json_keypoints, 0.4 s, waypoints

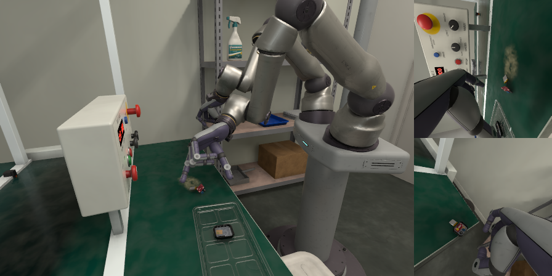R 526 44 73, -6 -3 -100, 72 -69 -2, 13, tips 17 26 114, 25 76 114, 5 36 98, -11 30 88. L 493 427 69, -16 77 -62, -96 -27 -8, 68, tips 17 10 136, 28 -113 138, 6 -37 98, -11 -30 88. Camera 425 892 348, 13 -93 -35, -99 -13 -3
{"right": {"points": [533.1, 48.5, 192.4, 514.3, 56.0, 72.9, 538.2, 33.0, 72.3], "thumb": [17.2, 26.4, 113.7], "index": [25.4, 76.2, 114.0], "middle": [5.5, 35.9, 98.3], "ring": [-10.8, 30.2, 88.2]}, "left": {"points": [513.0, 334.2, 142.9, 451.0, 414.6, 65.2, 535.6, 438.5, 72.5], "thumb": [16.5, 9.7, 136.1], "index": [28.2, -113.4, 137.8], "middle": [5.5, -36.5, 98.3], "ring": [-10.9, -30.5, 87.9]}}

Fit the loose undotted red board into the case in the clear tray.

{"right": {"points": [533.0, 48.4, 192.4, 514.2, 55.9, 72.9, 538.2, 32.8, 72.3], "thumb": [17.2, 26.9, 113.9], "index": [25.4, 76.5, 113.7], "middle": [5.5, 36.0, 98.4], "ring": [-10.9, 30.3, 87.7]}, "left": {"points": [516.9, 340.3, 148.5, 457.7, 416.5, 67.5, 531.9, 436.3, 68.3], "thumb": [16.3, -1.2, 136.5], "index": [27.3, -105.8, 137.6], "middle": [5.5, -36.1, 98.2], "ring": [-11.0, -30.5, 88.1]}}
